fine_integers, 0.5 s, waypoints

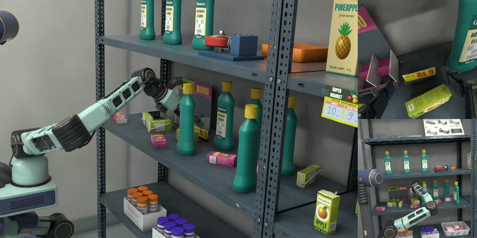R 599 -220 81, 77 1 -64, 1 -100 0, 104. Base. Camera -351 -1632 532, 52 82 -25, 85 -53 3
59934,-21966,8145,-28393,-156,-13326,10438,0,0,0

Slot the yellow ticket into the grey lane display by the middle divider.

63655,-22169,3985,-28432,-114,-13304,10438,-1,0,0
